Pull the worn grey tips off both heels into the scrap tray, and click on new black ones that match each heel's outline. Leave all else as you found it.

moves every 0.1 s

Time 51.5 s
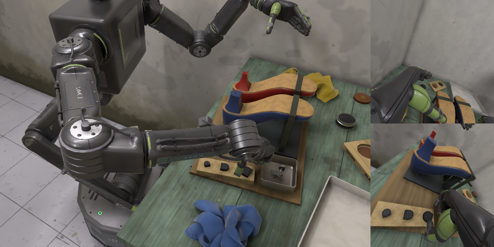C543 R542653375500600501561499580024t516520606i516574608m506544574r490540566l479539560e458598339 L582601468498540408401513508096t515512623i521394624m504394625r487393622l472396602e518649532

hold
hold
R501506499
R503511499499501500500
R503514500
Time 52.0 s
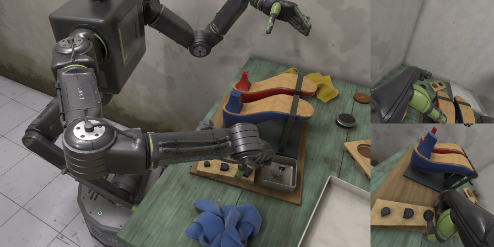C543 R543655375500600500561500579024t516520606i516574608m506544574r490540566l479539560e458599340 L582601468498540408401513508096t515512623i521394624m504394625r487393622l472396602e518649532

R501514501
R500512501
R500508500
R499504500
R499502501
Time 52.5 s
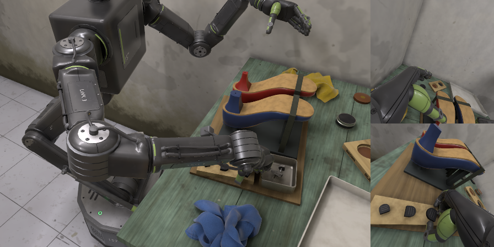C543 R544661375500600500561500579024t516520606i516574608m506544574r490540566l479539560e459601340 L582601468498540408401513508096t515512623i521394624m504394625r487393622l472396602e518649532

hold
Rt501505500i501495500
hold
Ri500495500
Rt500502500i500495500
Ri500495500
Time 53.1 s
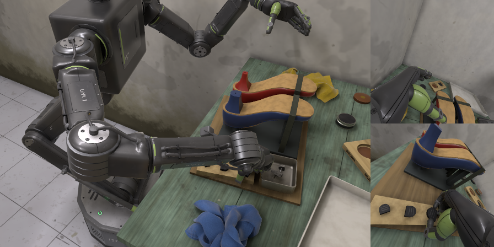C543 R544661375500600500561500579017t517525606i517569607m506544574r490540566l479539560e459601340 L582601468498540408401513508096t515512623i521394624m504394625r487393622l472396602e518649532

Rt499497500i500498500
Rt500500499i500499499m500500499l500500499
Rt501504498i501497498m500500497r500500497l500500497
Rt501507498i501494497
Rm500500497r500500497
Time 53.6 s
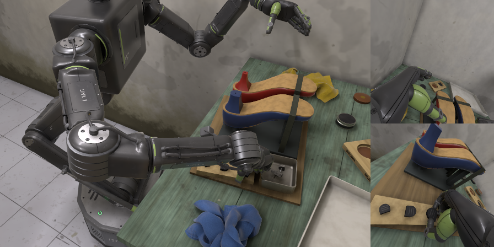C543 R544661375500600500561500579015t517525606i518566607m506544572r490540564l479539558e459601340 L582601468498540408401513508096t515512623i521394624m504394625r487393622l472396602e518649532

Rt500506499i501492498m500500497r500500497l501501498
Rm500500497r500500497l501501498
Rt500507498m500500497r500500497l501501498
R499500501i502492497m500500497r500500497l500500498
R499497501
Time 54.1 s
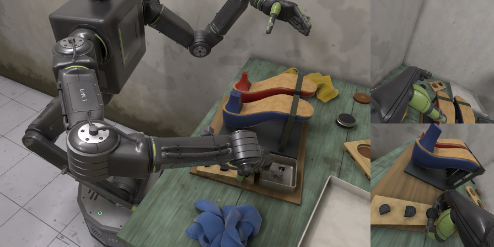C543 R544661375500600500561500579014t517527606i518566608m507544567r490540560l479541554e459601340 L582601468498540408401513508096t515512623i521394624m504394625r487393622l472396602e518649532

R499493501m500500497r500501497l500500498
R500490501
R500489501
R499484504m500501498r499501499l500501499
R499478509500499500500e500489501
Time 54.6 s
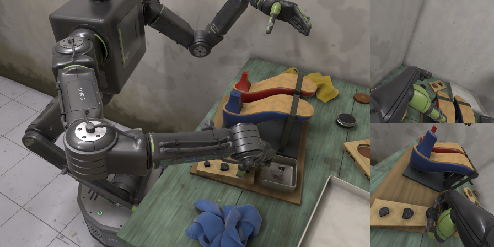C543 R543656375500600500561500579013t517527606i518566608m507544564r491541557l479541552e459599340 L582601468498540408401513508096t515512623i521394624m504394625r487393622l472396602e518649532

R498470518500496500500e504485502
R496465528500494500500r500502499l500501499
R496463535500493500500
R495465539500493500500
R495467541500493500500
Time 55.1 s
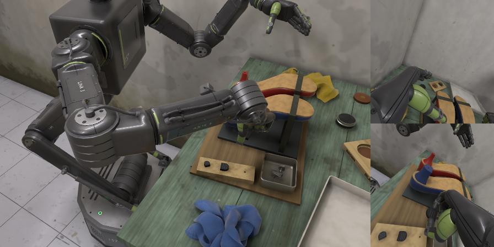C543 R542637390500600500553500585014t517527606i518566608m507545563r490543556l478542551e462592341 L582601468498540408401513508096t515512623i521394624m504394625r487393622l472396602e518649532

R494469542500492500500
R494471544500492500500e519482512
R494472544500493500500e520480514
R495476540500494500500e519484514
R495481535501495500500e515487512
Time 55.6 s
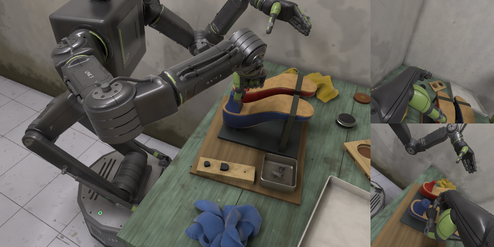C543 R539621413500600499541501591014t517527606i518566608m507545563r490543556l478542551e472584347 L582601468498540408401513508096t515512623i521394624m504394625r487393622l472396602e518649532

R496489525501497500500e511491509
R497495515
R498499507
hold
hold
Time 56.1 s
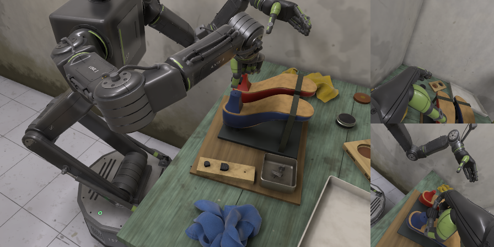C543 R538618420500600500538500592014t517527606i518566608m507545563r490543556l478542551e475581350 L582601468498540408401513508096t515512623i521394624m504394625r487393622l472396602e518649532

R500504500
R500509500500501500500
R500513499
R500513499499501501500
R500511500
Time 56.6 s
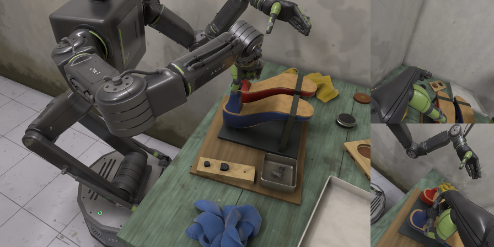C543 R539623420499600499540501592014t517527606i518566608m507545563r490543556l478542551e475583350 L582601468498540408401513508096t515512623i521394624m504394625r487393622l472396602e518649532

R499508501
R499505500
R499503500
R500503500
R500503501
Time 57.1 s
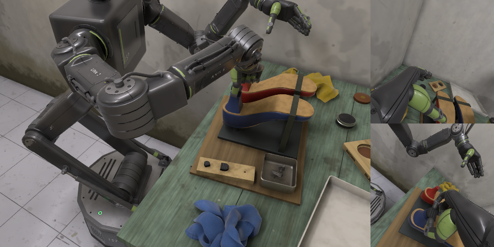C543 R539625420499600499540501592014t518527607i518566608m507545563r490543556l478542551e475584350 L582601468498540408401513508096t515512623i521394624m504394625r487393622l472396602e518649532

R499503501
R499503501
R499503500
hold
hold
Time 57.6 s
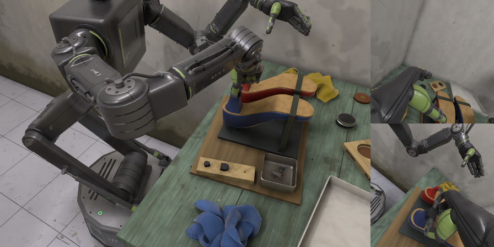C543 R539625420499600499540501592014t518527606i518567608m507545563r490543556l478542551e475584350 L582601468498540408401513508096t515512623i521394624m504394625r487393622l472396602e518649532

hold
Rt501511496i502486493m500500501r500500501l500499501
Rt501518492i503480488
R499503501t501520491i503479487
R499504501t501521490i503478487m500500499l501500499
R498505500t502521490r500500499
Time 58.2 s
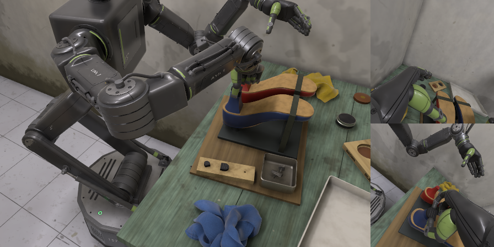C543 R539625420499600499540501592014t518527606i519566608m507545563r490543557l478541551e476584350 L582601468498540408401513508096t515512623i521394624m504394625r487393622l472396602e518649532

R498506500
R499507500
R499508501
R499509501
R498508501
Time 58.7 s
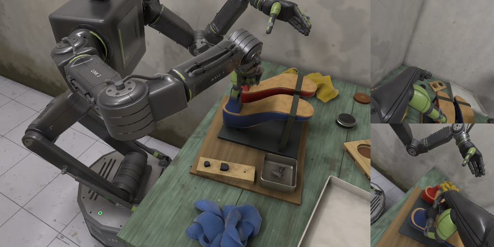C543 R539627420500600499540501592014t518527606i518566608m507545563r490543556l478542551e476585350 L582601468498540408401513508096t515512623i521394624m504394625r487393622l472396602e518649532

R498507501
hold
hold
R498504501
R498501501t501516494i502483492
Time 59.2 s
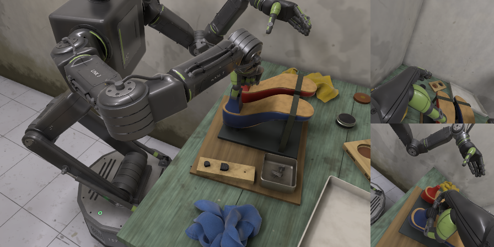C543 R539627420499600499540501592014t518527606i518566608m507545563r490543556l478542551e475585349 L582601468498540408401513508096t515512623i521394624m504394625r487393622l472396602e518649532

Rt500506498i500493498
Rt500499500i500501500
Rt500497500i501503500
Rt500495501i501505500
hold
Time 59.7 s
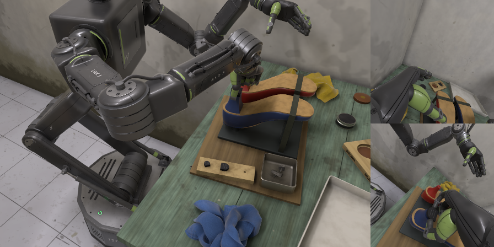C543 R539627420499600499540501592020t518523607i518570608m507545563r490543556l478542551e475585349 L582601468498540408401513508096t515512623i521394624m504394625r487393622l472396602e518649532

Rt500498500i500503500m500500502r500499501l500499501
Rt499500499i499501500m500499506r500497503l501497503
R499499500t499500499r500498506l500498505
R500495500m500500506r500499504
R500491502i499500500m500500506r500500503l500500503
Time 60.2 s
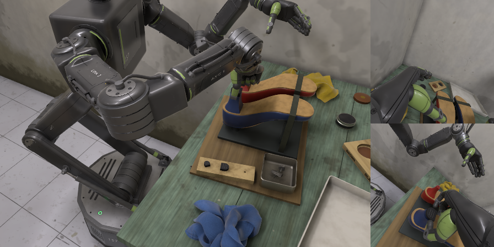C543 R539626420499600499540501592021t517522606i517572608m507544569r490540561l478539555e475585350 L582601468498540408401513508096t515512623i521394624m504394625r487393622l472396602e518649532

R500490508r500500502l500501503
R501492513500500499500m500500503l500501503e506490507
R502496514501500499500r500500502l500500502
R501501512r500500502
R501504507m500500501r500500502l501500501
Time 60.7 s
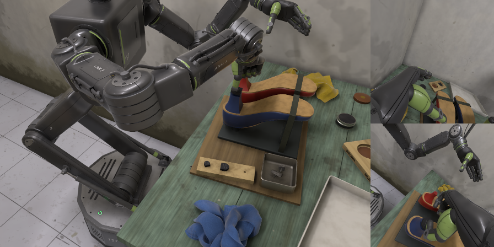C543 R540623426500600500540500592021t517522606i517572608m507544574r490540564l478539559e478582352 L582601468498540408401513508096t515512623i521394624m504394625r487393622l472396602e518649532

R500506502r500500502l501500501
R499506500
R498506500
R499506500
R499507500
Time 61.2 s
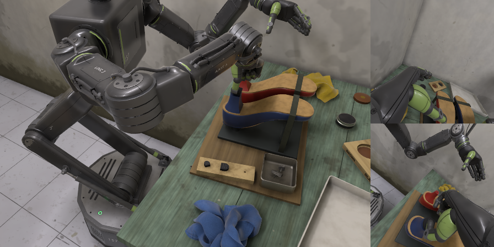C543 R540625426500600500540500592021t517522606i517572608m507544574r490540566l479539559e479583352 L582601468498540408401513508096t515512623i521394624m504394625r487393622l472396602e518649532

R499510501
R499512501
R499514501500500500500t500499502
R499516501
R499517501t501498503
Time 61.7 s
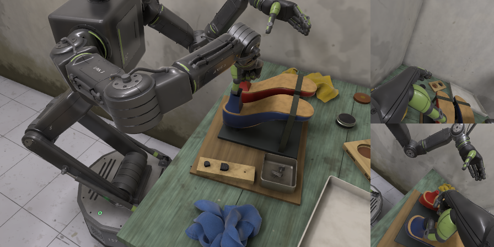C543 R540626426501600500540500592020t516523604i517572608m507544574r490540566l479539559e479584352 L581601468498540408401513508096t515512623i521394624m504394625r487393622l472396602e518649532

hold
Rt501497504
hold
Rt501497505
Rt501497505
R500518500
Rt501497506
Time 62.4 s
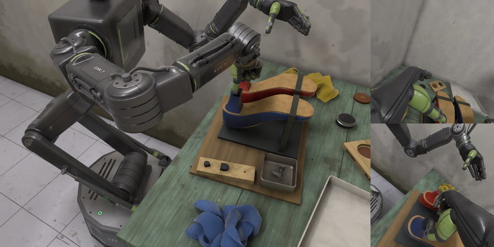C543 R540626426501600499540501592021t516523605i517572608m507544574r490540566l479539559e479584352 L581601468498540408401513508096t515512623i521394624m504394625r487393622l472396602e518649532

R499518501
R499516501t501497505
hold
Rt501498505
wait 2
R499513499t501499505
R499508499
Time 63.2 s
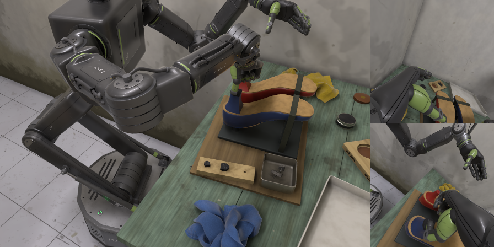C543 R540626426501600499540501592022t516521606i517572608m507544574r490540566l479539559e479584352 L581601468498540408401513508096t515512623i521394624m504394625r487393622l472396602e518649532

R499499499
R499491498t501499504
R498485494e495493498
R496481489t500501498e491490496
R496486489t499501496e492493496
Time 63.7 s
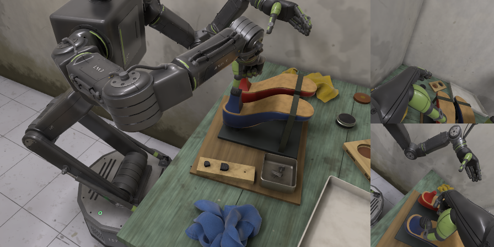C543 R540621423500600500540500592022t518521610i517572608m507544574r490540566l479539559e477581351 L582601468498540408401513508096t515512623i521394624m504394625r487393622l472396602e518649532

R497493492t499501496e495498497
R499498496e499500499
hold
hold
hold
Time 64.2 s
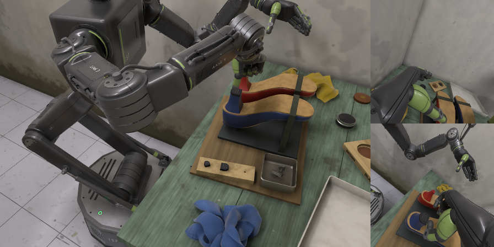C543 R539619421500600500540500592021t517522606i517572608m507544574r490540566l479539559e476581351 L582601468498540408401513508096t515512623i521394624m504394625r487393622l472396602e518649532

hold
hold
R497499497t501505500i501495500
R494498492500502500500
R489502483500507500500
R485508475500511500500t500503499i501496498m500500499l500500499
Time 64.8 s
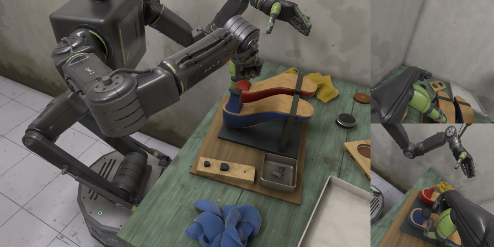C543 R536619416500600500546500589014t518526606i518567608m507544574r490540566l479539559e472582348 L582601468498540408401513508096t515512623i521394624m504394625r487393622l472396602e518649532

R482513471500515500500t500501500i499500500m499500500l500499500
R482515470500517500500t500502499i501495498m500500499r500500499l500500499
R482517470499518500500t500499501i500501501m500500501r500500501l500500501
R482519471499518500500t500499500
R482521471499518500500i499503501m500500501
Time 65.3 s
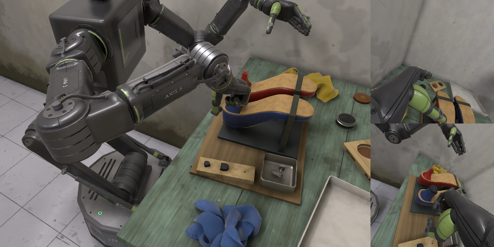C543 R528627401500600500570500572013t517527606i518566607m506544575r490540566l479539560e452587339 L582601468498540408401513508096t515512623i521394624m504394625r487393622l472396602e518649532

R483522472500518500500
R484524474500518500500
R485526475499518500500
R486528477499518501500
R487529480500517500500
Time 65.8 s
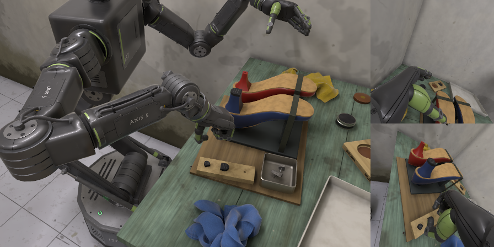C543 R519641386500600500591500541014t517527606i517567608m506544575r490540566l479539560e435594335 L582601468498540408401513508096t515512623i521394624m504394625r487393622l472396602e518649532

R489531485500515500500
R492530489499513500500
R495523494499508500500
R498514499
R499507501499501500500
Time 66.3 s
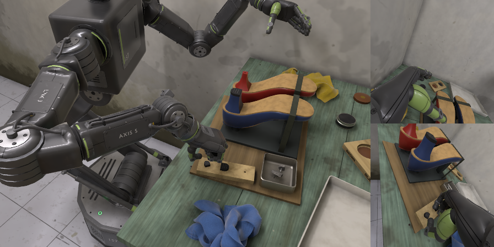C543 R516653381500600500596500527014t517527606i517567608m506544575r490540566l479539560e429598335 L582601468498540408401513508096t515512623i521394624m504394625r487393622l472396602e518649532

R499503501
R499501501500500500500
hold
R500501501
R501503501
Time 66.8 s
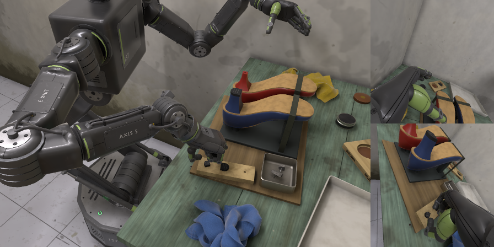C543 R516653381500600500597500526014t517527606i517567608m506544575r490540566l479539560e429598335 L582601468498540408401513508096t515512623i521394624m504394625r487393622l472396602e518649532

R502507501
R502511501
R502514501
R501513501
R499510501
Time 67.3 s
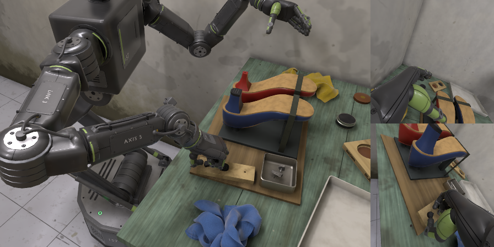C543 R517659381500600500597500526014t517527606i517567608m506544575r490540566l479539560e431599335 L582601468498540408401513508096t515512623i521394624m504394625r487393622l472396602e518649532

R499507501
R499505501
hold
R499502501
Rt500505500i500495500
hold
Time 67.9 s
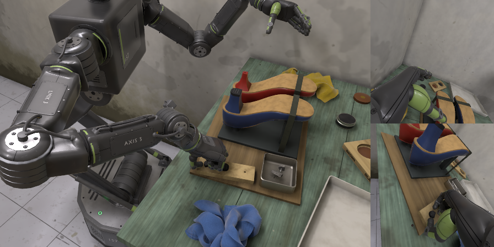C543 R517661381500600500597500526013t517528606i517566607m506544575r490540566l479539560e431599335 L582601468498540408401513508096t515512623i521394624m504394625r487393622l472396602e518649532

hold
Ri500495500
Rt500501500
Rt500502500i500495500
Rt500499500i500499500m500500499r500500499
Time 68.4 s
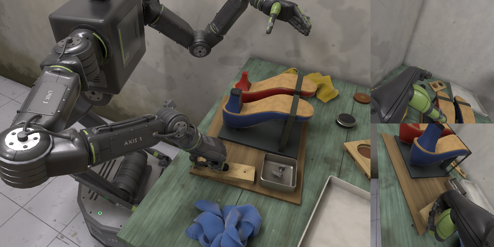C543 R517661381500600500597500526006t517532606i518560608m506544575r490540566l479539560e431599335 L582601468498540408401513508096t515512623i521394624m504394625r487393622l472396602e518649532

Rt501502498i501497498m500500498r500500498l500500498
Rt501506497i501495497m500500497r500500497
Rt501507497i501494497m500500497r500500497l501500497
Rt500507497i501493497m500500497r500500497
Rm500500497r500500497l501501497
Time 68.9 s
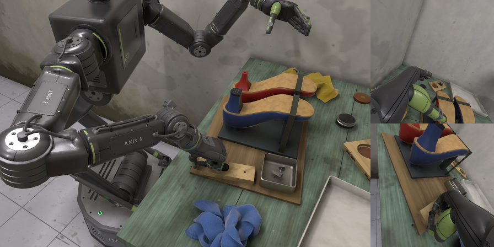C543 R517661381500600500597500526004t518533606i518560607m506544571r491540563l479539557e431599335 L582601468498540408401513508096t515512623i521394624m504394625r487393622l472396602e518649532

Rm500500497r500500497
Ri501492497m500500497r500500497l500500498
Rm500500497r500500497l500500498
R500500500
R500497500m500500497r499501498l500501498
